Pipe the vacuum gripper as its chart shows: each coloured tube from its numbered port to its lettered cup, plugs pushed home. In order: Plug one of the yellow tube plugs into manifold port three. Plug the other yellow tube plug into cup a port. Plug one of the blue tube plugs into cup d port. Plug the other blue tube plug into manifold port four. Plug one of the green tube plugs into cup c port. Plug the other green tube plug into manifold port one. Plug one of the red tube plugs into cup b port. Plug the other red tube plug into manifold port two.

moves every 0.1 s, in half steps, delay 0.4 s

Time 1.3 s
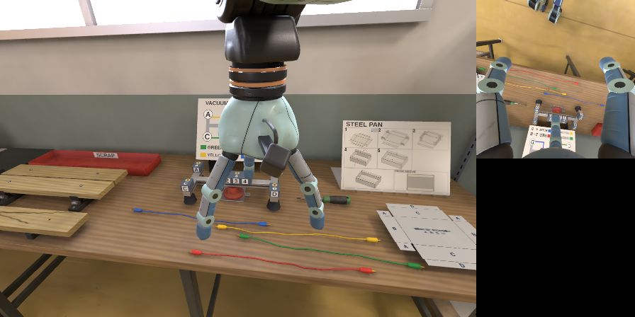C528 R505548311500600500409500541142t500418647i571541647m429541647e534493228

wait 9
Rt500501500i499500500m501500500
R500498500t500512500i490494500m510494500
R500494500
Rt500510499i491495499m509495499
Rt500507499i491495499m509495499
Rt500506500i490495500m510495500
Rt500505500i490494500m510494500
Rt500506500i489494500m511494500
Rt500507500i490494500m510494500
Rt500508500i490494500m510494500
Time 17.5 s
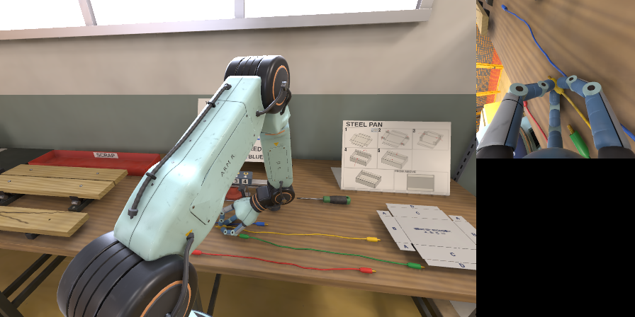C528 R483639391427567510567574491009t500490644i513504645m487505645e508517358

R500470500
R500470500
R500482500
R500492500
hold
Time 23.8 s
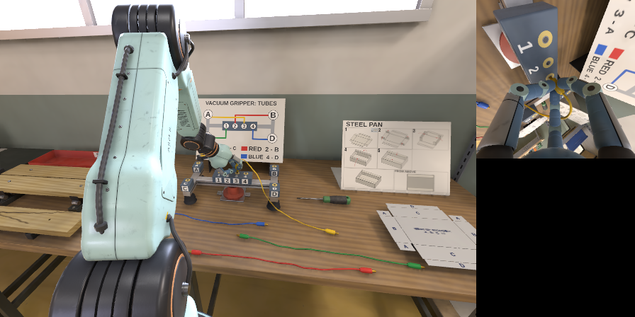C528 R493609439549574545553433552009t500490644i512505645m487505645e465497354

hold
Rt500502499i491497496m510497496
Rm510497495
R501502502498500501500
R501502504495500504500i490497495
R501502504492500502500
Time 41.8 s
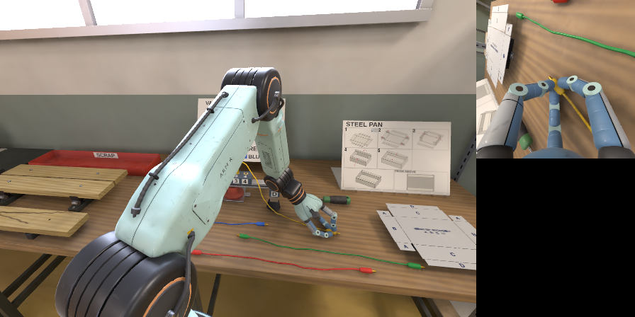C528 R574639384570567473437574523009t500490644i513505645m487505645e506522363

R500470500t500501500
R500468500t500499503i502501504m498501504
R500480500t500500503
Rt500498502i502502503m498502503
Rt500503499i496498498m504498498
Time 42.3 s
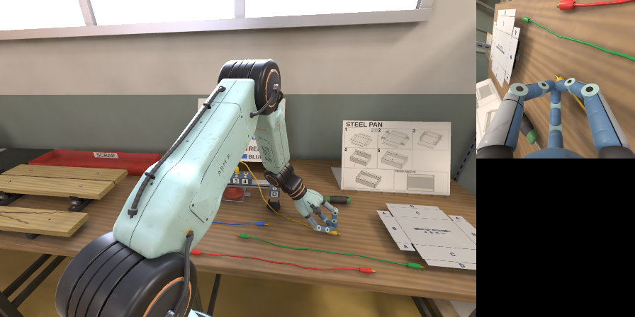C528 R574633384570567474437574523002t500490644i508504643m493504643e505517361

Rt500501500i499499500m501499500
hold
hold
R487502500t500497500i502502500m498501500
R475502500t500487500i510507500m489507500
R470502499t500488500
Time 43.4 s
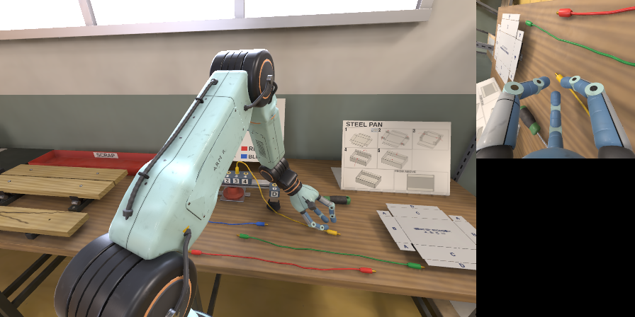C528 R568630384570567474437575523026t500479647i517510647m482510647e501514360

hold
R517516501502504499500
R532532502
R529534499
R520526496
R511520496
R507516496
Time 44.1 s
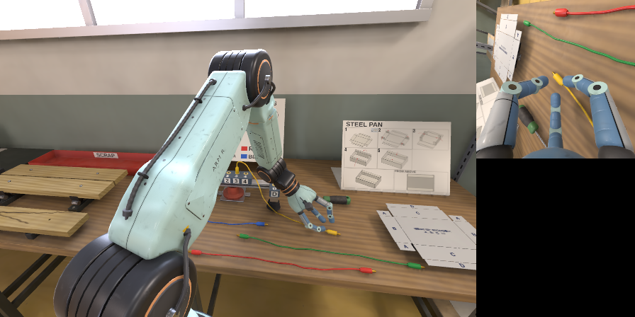C528 R570632384569567473438574525028t500478647i519511647m481511646e503518362

R506508498
hold
hold
Rm499502501
R500502500500502500500i501502501
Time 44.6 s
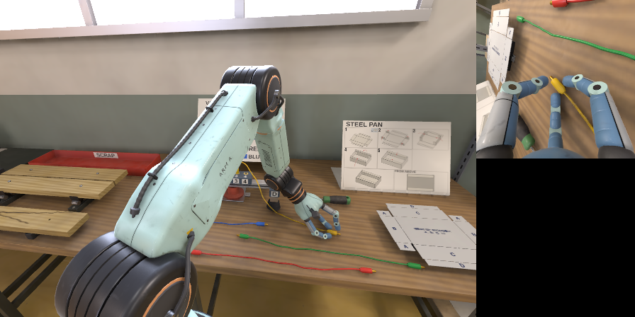C528 R574638383569567473438575525027t500478647i519510646m481510646e506522363

Ri501503501
hold
Rm499503501
hold
R502500499i501504501
R502498499501502502500t500505500i496500501m503500501
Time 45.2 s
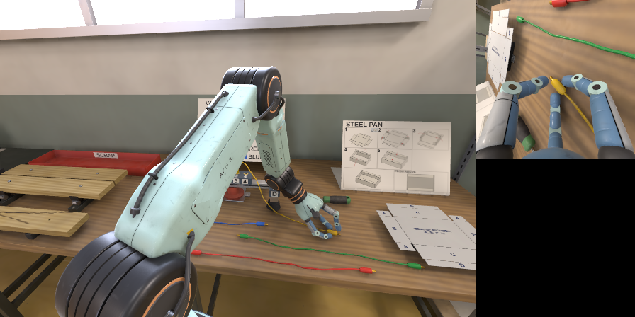C528 R574638383569567472438574525027t500478647i519510646m481510646e506522363

R500500500i496499501m504498501
R501506502t500505500i495497500m504497500
R499508503t500501499i498499499m502499499
R498508501t500505498i494497497m506497497
R498506501t500507497i492497496m508497496
Rt500506498
hold
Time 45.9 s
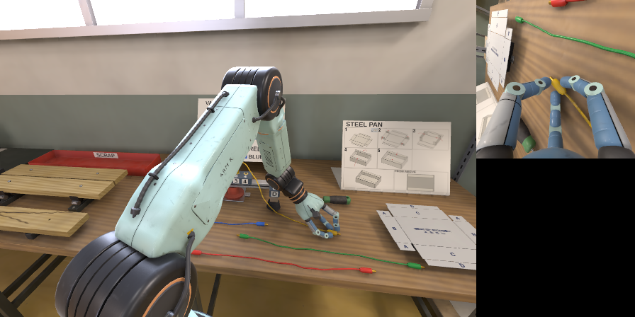C528 R574639383568567472438574526017t500483647i515507647m485507646e506522363

hold
hold
Ri493499498
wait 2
R500496500m507499498
R500492500
R500486500
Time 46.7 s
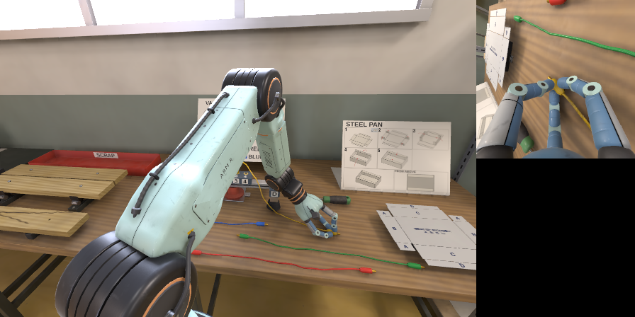C528 R574639384568567472438574526010t500489644i512505645m487505645e506523363

R500482500
R500476500i493499497m507499497
R500472500
R500470500
R502470499
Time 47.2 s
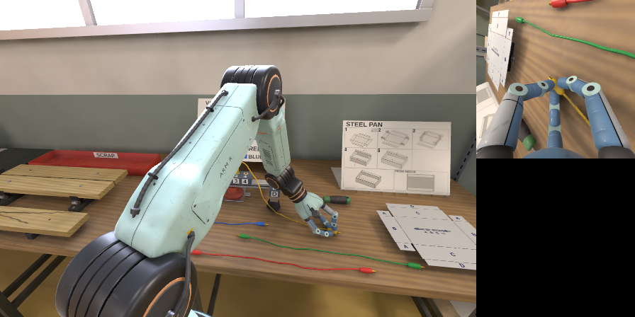C528 R574637384568567472438574526010t500489644i512505646m487505646e506521362

R502480499
hold
R500500500499500498500
Rt500500501
hold
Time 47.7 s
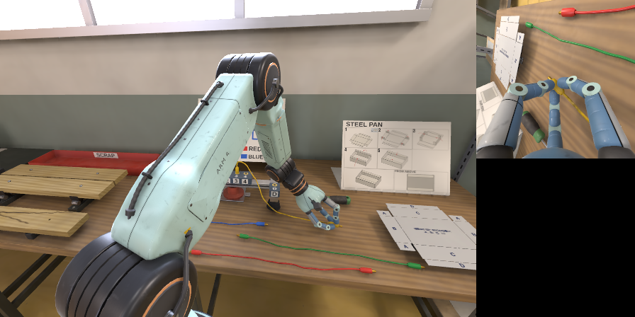C528 R574629383568567472438574526009t500489644i512505646m487505646e504516360

hold
hold
R472492505509506503500t500500499i492499496m508498496
R444482510516512505500t500501499i491499496m509498496
R428478513521518506500
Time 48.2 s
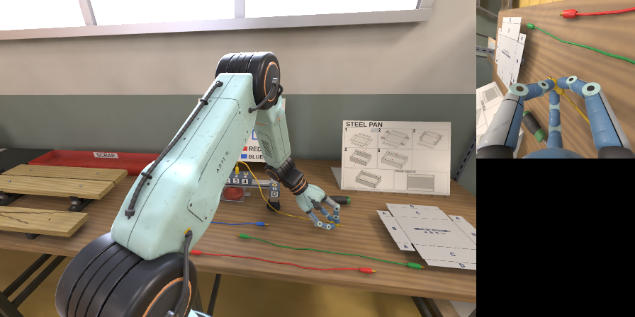C528 R574629383569567472438574526010t500489645i512505646m487505646e504516360

R423478517526522508500
R424478519528522508500
R425476521528522508500
R426476524528522510500
R425478529528522510500
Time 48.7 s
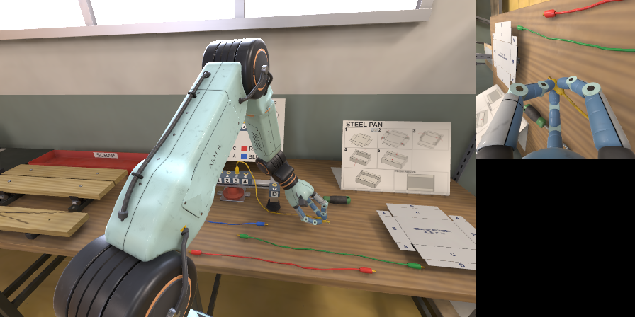C528 R560625386563574475440566545009t500490644i512505645m487505645e497508358

R428480530528522508500
R428480530528522508500
R430480531528522510500
R429478534528522510500
R432480535528522510500
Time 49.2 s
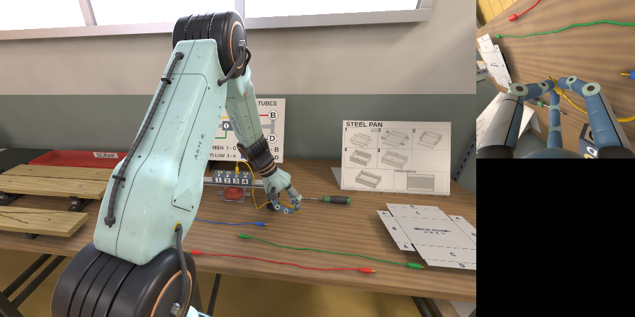C528 R539620394553583485448547571009t500490644i512505645m487505645e487499353

R430482538528522510500
R431482540528522508500
R432482541528520508500
R434482543528520510500
R434482543530522509500
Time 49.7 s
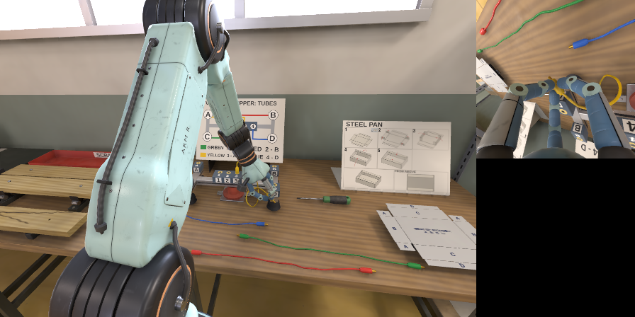C528 R520614403545589498461521590009t500490644i512505645m487505645e478493348

R435484545530522507500
R435484545528520508500
R437484546528520508500
R436484548530520509500
R435486551530520509500
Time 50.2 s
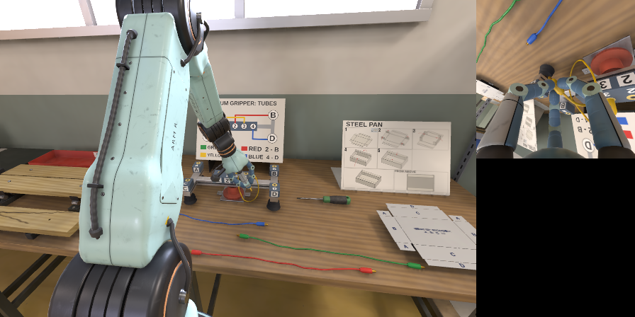C528 R501610415540591514480493598009t500490644i512505645m487505645e471490346

R438486548528520508500
R438488550528522508500
R439488552528520508500
R438490554530520507500m510498496
R440490554530522507500t499500500
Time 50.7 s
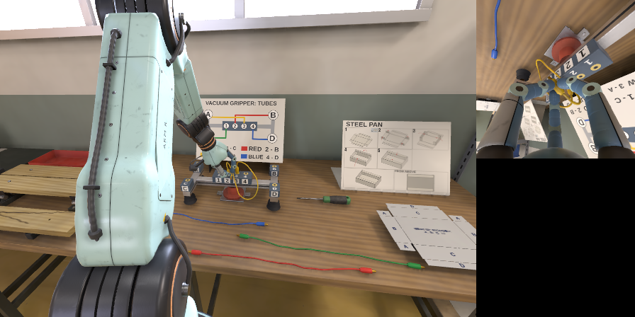C528 R483605429538587531500467594009t500490644i512505645m487505645e464491347

R440490555530522509500
R441492557530520509500
R441496557528520508500
R443498557528520508500
R448500553527518506500
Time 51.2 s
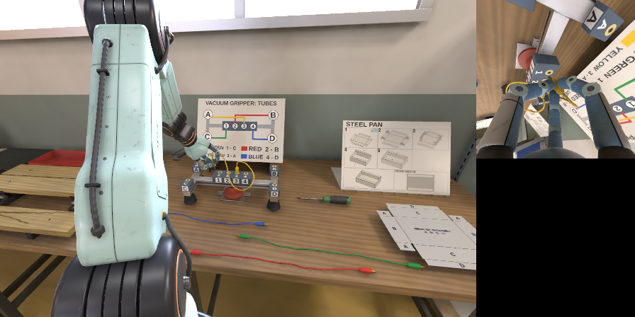C528 R467602444539580545522444580009t500489644i512505645m487505646e456495351

R456504546523516505500
R466510538518512505500m510499495
R476512529511506503500
R487508517
hold
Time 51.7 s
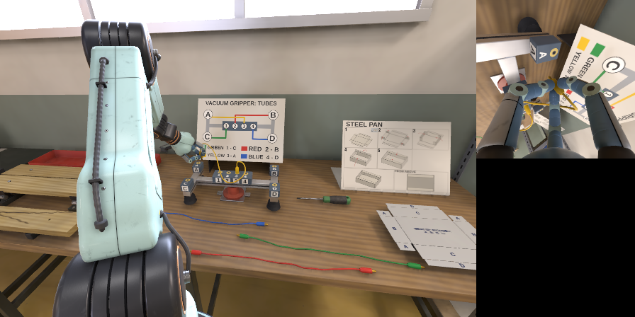C528 R452601458544571556539429559009t500489644i512505645m487505646e447504358

R500500500502500499500
Ri491500496
hold
hold
R500510500497500503500
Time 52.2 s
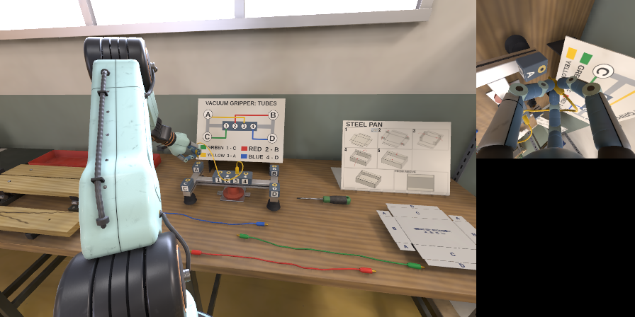C528 R449603462545568558541427554009t500489644i512505645m487505645e444508361

R501520502496500506500i490499496
R501520502
R501516502
hold
hold
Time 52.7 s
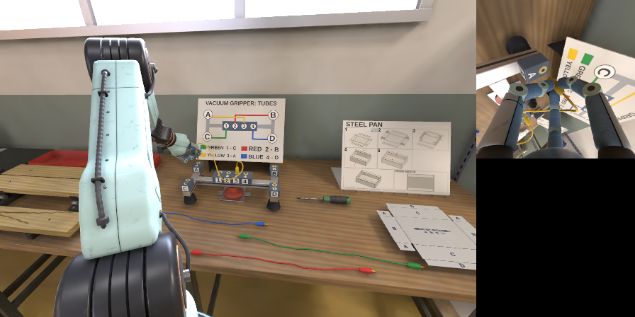C528 R449605462543570557543428555009t500489644i512505645m487505645e445509361

hold
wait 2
R499504498498500501500
R497508497
R497508499
R500506500t500499501
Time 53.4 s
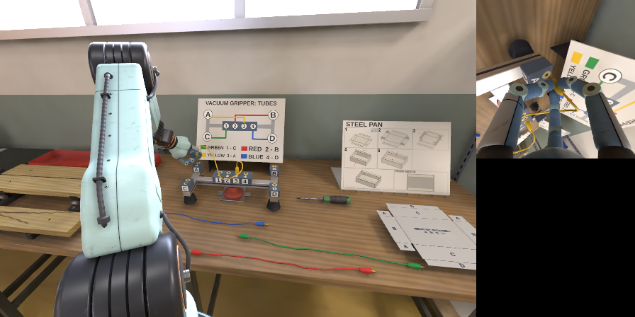C528 R449607463543570557543429555009t500489644i512505645m487505645e445510362

R503504501
R502504499
hold
Rt500503498i492498496m507498497
hold
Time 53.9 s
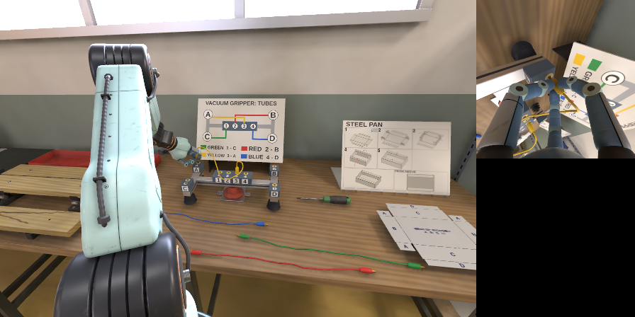C528 R449609462543571556543429556010t500489645i512505645m488505645e444511363

hold
hold
R501500502497500499500i491497496m509498496
R501500502496500499500t500502499m510498495
R501502502494500502500i490497495
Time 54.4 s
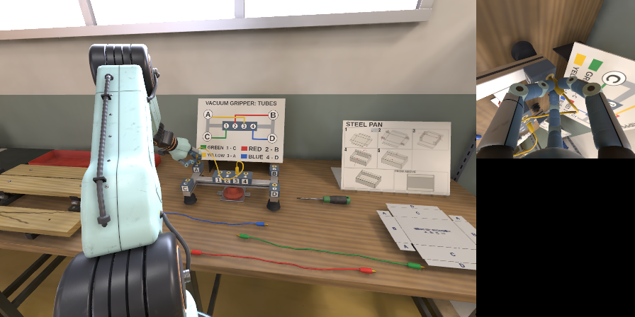C528 R449609462543571557543429556009t500490644i512505645m487505645e444511363

R501502502492500502500
R499502503494500496500
R496506501500500487500
R495508497509500489500
R498508494516500499500
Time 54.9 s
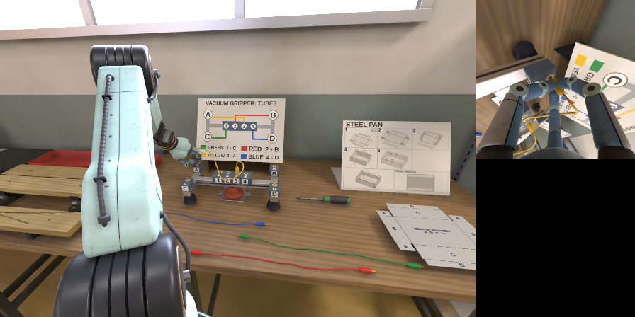C528 R449609463542573553543432559008t500491644i512505645m487504645e445511363

R504506494512500511500t500501500
R508504499502500518500
R506502506490500514500
R501502508482500502500m510498496
R496504506489500491500
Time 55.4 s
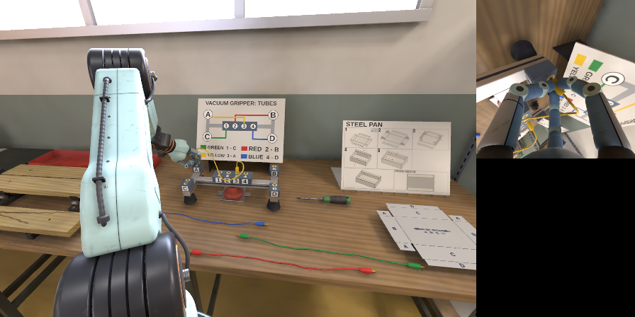C528 R449610462545568558542427554008t500491643i512505645m488505645e443511363

R494506500500500487500
R497506499504500494500
R501506497505500503500i490497495m511498495
hold
hold
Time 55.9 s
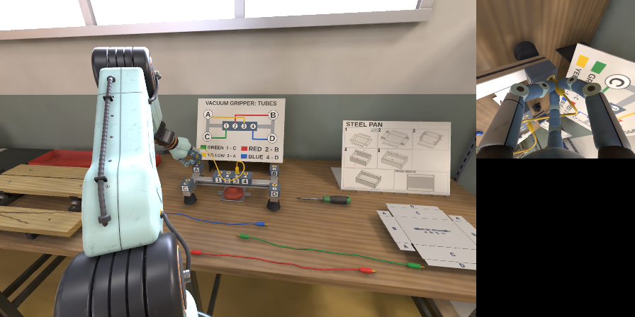C528 R449610463544572553542431559008t500492644i512505645m487505645e444512364

Rt500499500i489497495
hold
hold
R506502504490500509500t500502499i490495495m510496495
R507500508482500514500
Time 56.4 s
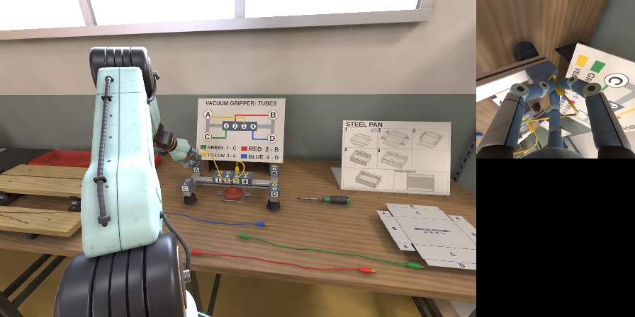C528 R449610462544571555543430557008t500492644i512506645m488505645e444512363

R502500508486500502500
R497504503496500489500t500502499
R495506497509500489500i489497495
R498506492518500498500
R504504494513498513500
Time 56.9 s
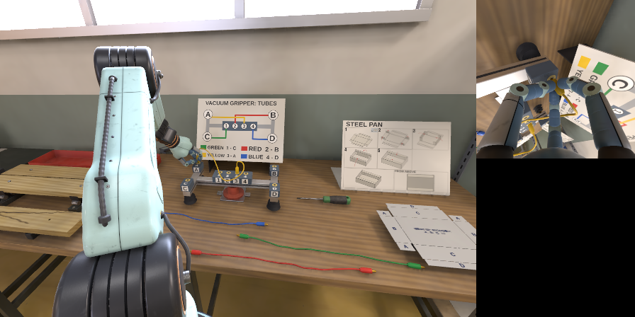C528 R449610463540577549546437563007t500491643i512505645m488504645e445512364

R508502499501498521500
R506500506490500514500i489495495
R502500508482500502500m511498496
R496502506489500491500
R494504500499500485500m511499496
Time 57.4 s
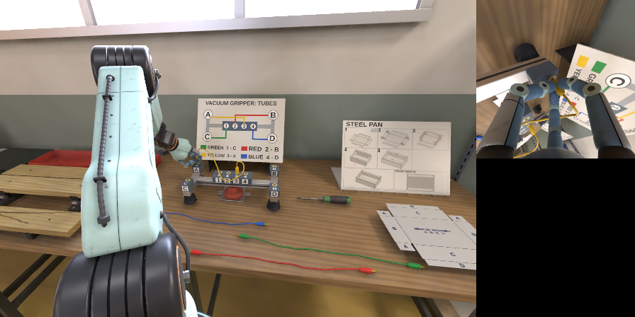C528 R449610462538575555548434558007t500492643i512505645m488504645e446510363

R497504499506500492500m511499495
R501504497507500502500
Ri489496494
hold
hold
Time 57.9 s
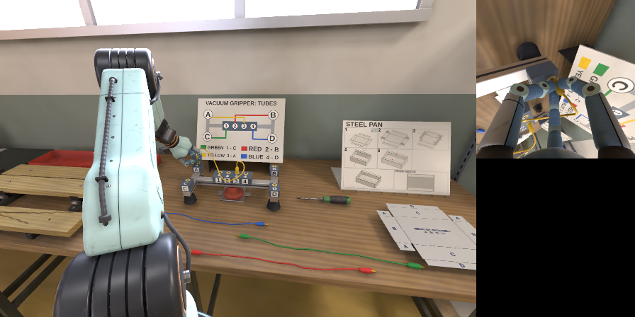C528 R449610463542576550545435562007t500492643i512505645m488504645e445512364

Ri492497496m508499497
Rt500501500i497499499m503500499
Rt500499500i501500500m499500500
Rt500496500i503501500m497502500
Rt500494500i504502500m496502500
hold
Rt500496501i502502500
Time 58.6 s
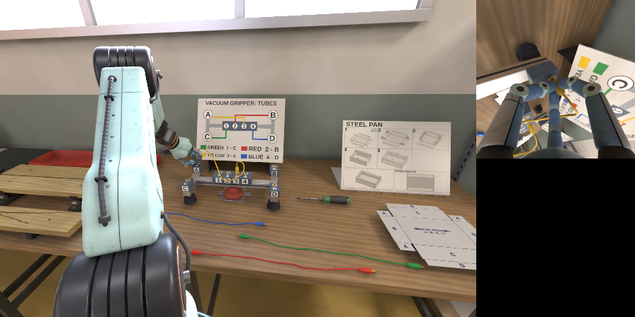C528 R449611462540576551546435561007t500492643i513506645m487504645e445512364

Rt500495502i501502501m499503501
Rt500494503i501502501m499503501
Ri501502501m499503501
R500498500498500501500t500497502
R503494501488502508500t500497501i501501500
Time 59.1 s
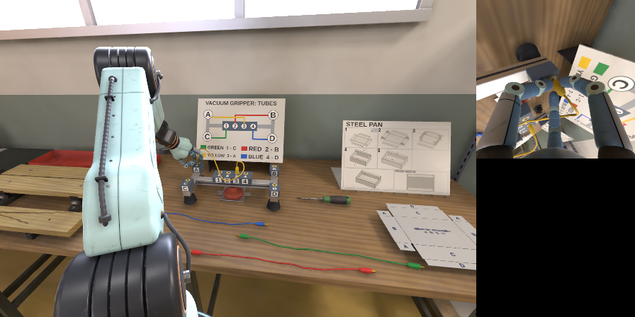C528 R449611463540576551546435561018t500486643i517508645m483506645e445512364

R505492503478502518500t500497501
R506490504473500521500
R504490505471500522500m499501500
R504492507471500522500
R504492507472500524500
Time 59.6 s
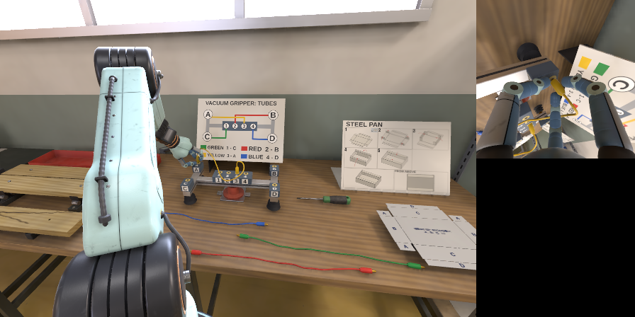C528 R449610463538580546549440564024t500480646i518510646m483510646e447512364

R504492507474500523500
R504494507473500521500
R504494507471500522500
R504496507473500521500
R504498505485500513500
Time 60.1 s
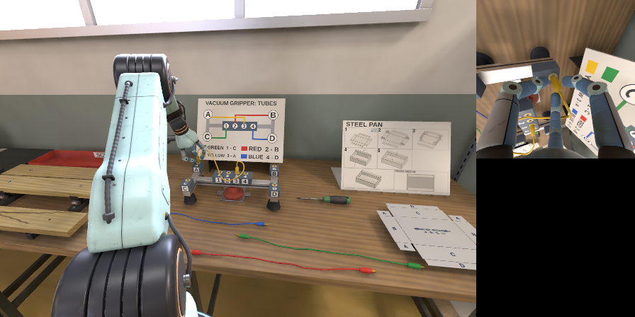C528 R450608463519595523558470576026t500479647i518510646m482510646e453518370

hold
hold
hold
hold
R501504497
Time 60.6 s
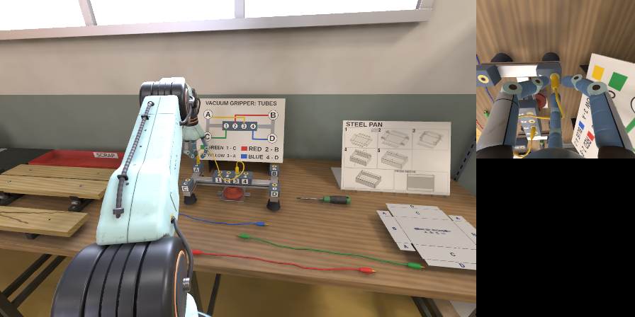C528 R450607464503600504561495579026t500479647i518510646m482511646e457530376

R502508493t500505500i496498500m504498500
hold
Rt500505500i496498500
Rt500505500i496498500m504498500
Rt500505500i496498500m504498500
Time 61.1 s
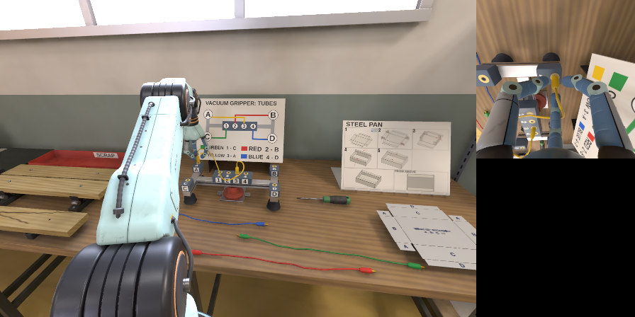C528 R451607464503600504561495579026t500479647i518510646m482510646e457529376

Rt500505500i495498500m504498500
Rt500505500i500500499m504498500
Rt500506497i492495496m507496496
Rt500518489i476486483m523487484
Rt500524483i468482475m529482475
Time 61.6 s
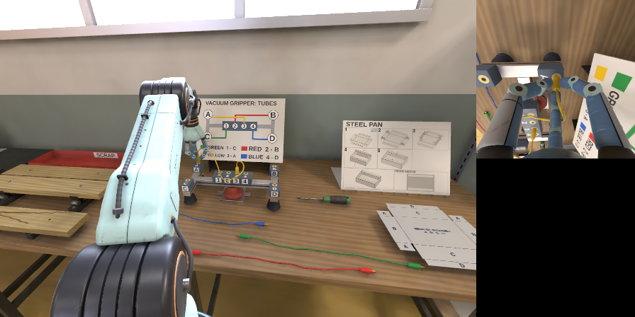C528 R451608463503600504561495579013t500487647i513507647m487507646e458529376

Ri470483476m528483477
R500500500t500522485
R500502500t500521486
hold
R500504500
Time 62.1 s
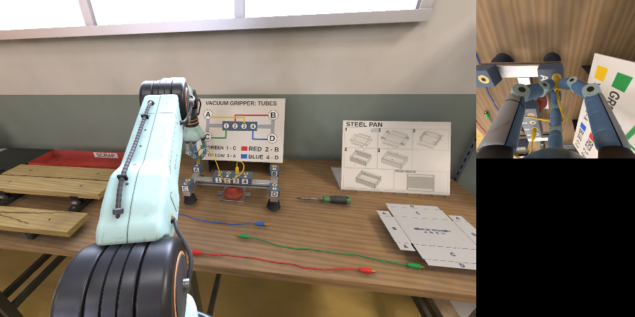C528 R451608463503600504561495579007t500491646i511507646m490506646e458529376

hold
R500506500t500523484i469482474m530483475
R500510500t500526482i466480470m533481471
R500514500t500528479i463479465m536480466
R500516500497500499500t500529478i462478463m537479464
R500520500
R500524500
R500526500
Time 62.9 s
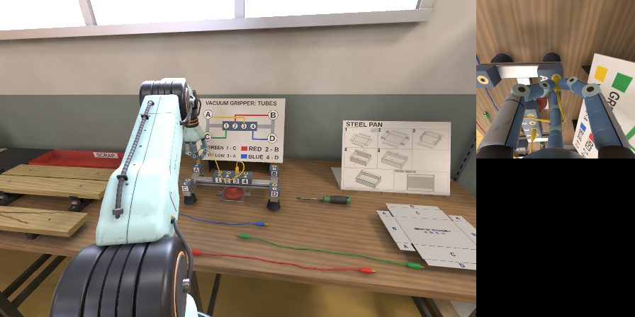C528 R451608463503600505561494579007t500491645i511507646m490506645e457529376

hold
R502516499
R502508499
R502500499t500523485i469482475m529482476
R502498499t500508496i488493494m511493494
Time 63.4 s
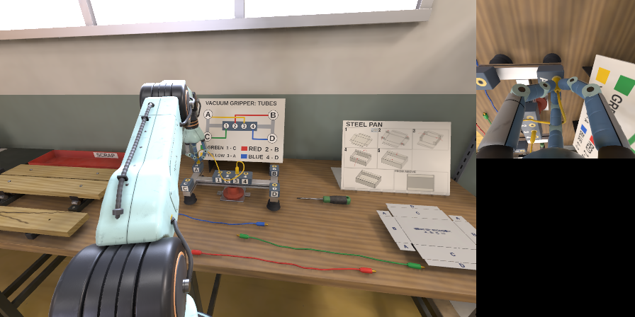C528 R450610463504600504561494579006t500492645i511507645m490507645e457530376

R502498499t500499500i501500500m499500500
R502498499t500497500i502502500m498502500
R502498499t500496499i503502499m496503499
R500496500t500490500i506504500m492504500
R500496500t500490501i507504500m494503501
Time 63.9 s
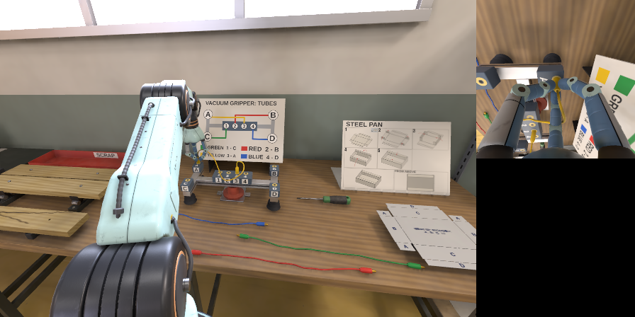C528 R450609463504600504561495579008t500490646i512507646m489506646e457530376

Rt500493501i504502500
hold
hold
R500490500
R500480500
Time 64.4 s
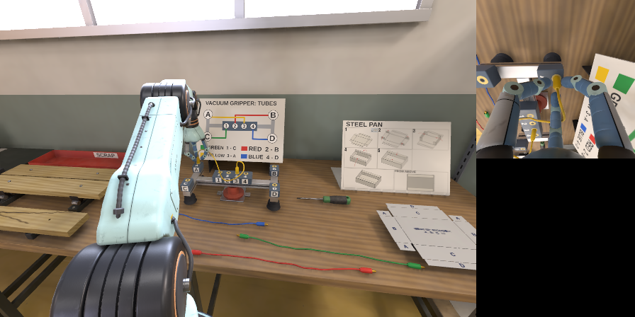C528 R451609463504600504561495579027t500479646i519511646m482511646e457530376

R500468500
R500460500501500502500
R497444499498508507500
R496434493494516513500
R486430483492522520500
R473438469490526522500
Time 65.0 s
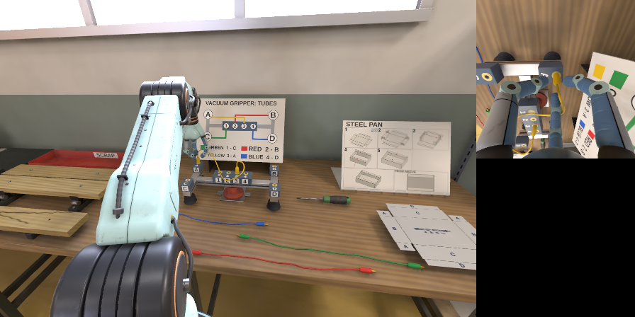C528 R451603463503600504561495579028t500478646i520511646m482511646e458528375

R459464452491528524500
R452492442491528524500
R448516439489528525500
R449534441489526525500
R450544443491528524500
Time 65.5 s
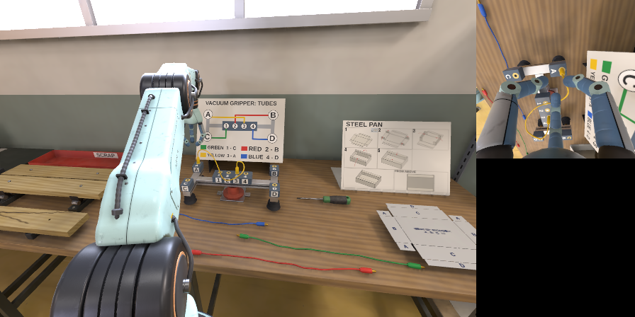C528 R446587458488599499573509567028t500478646i520511646m482511646e460519371

R453548446491528524500
R455552447491528524500
R458554450491528524500
R459556452491526524500
R459558452491526524500
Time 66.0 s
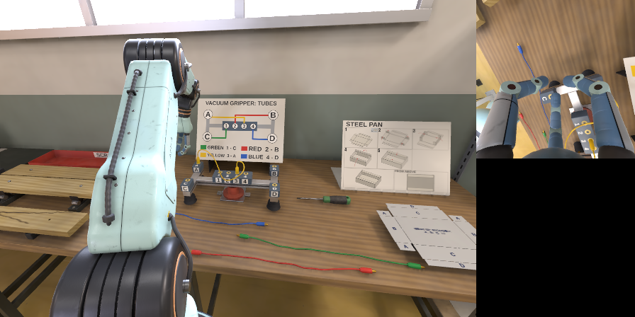C528 R431594443466594497584532545028t500478646i520511646m482511646e460506362

R459560452491528524500
R459562452491528524500
R460562454491526524500
R460562456491526524500
R464558461492524521500
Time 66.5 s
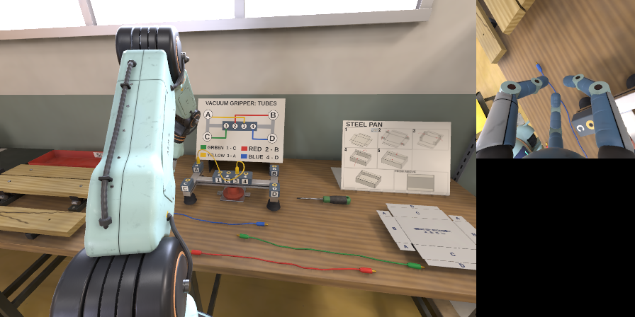C528 R419609430445584500582554519028t500478646i520511646m482511646e460504360

R470550466493522517500
R475540475494516513500
R479532482497510509500
R487518492499506504500
R495506497499502503500
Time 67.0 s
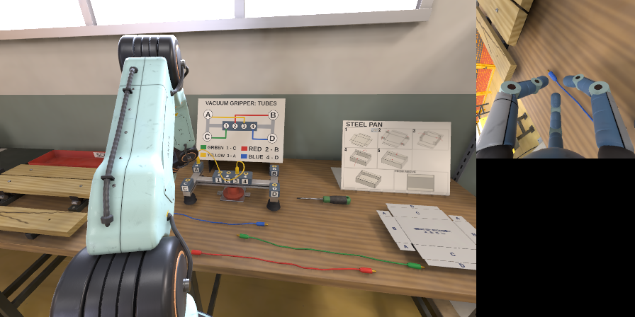C528 R408625419430571509571570496028t500478646i520511646m482511646e458509364

hold
R502500499500500500500
hold
R500500500
R498502501
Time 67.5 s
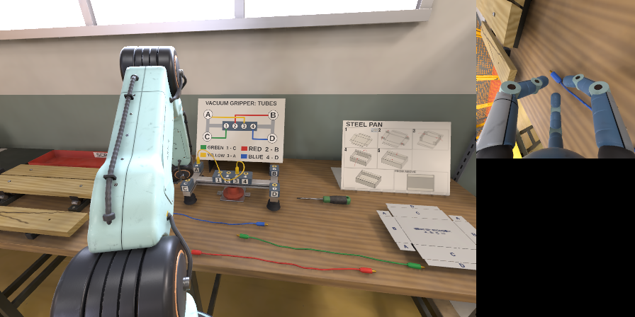C528 R404630415427567512566574489028t500478646i520511646m482511646e457512366

R487510498
R475518495
R468522494
R471520495
R477520499
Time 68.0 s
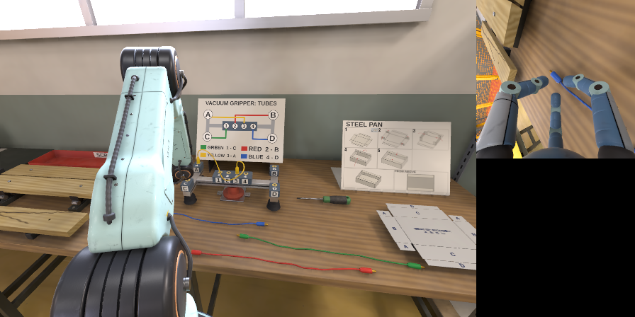C528 R403631415427567512566574489028t500478646i520511646m482511646e456513367

R484522501
R488520502
R490516501
R494510500
Ri500502502m499502501
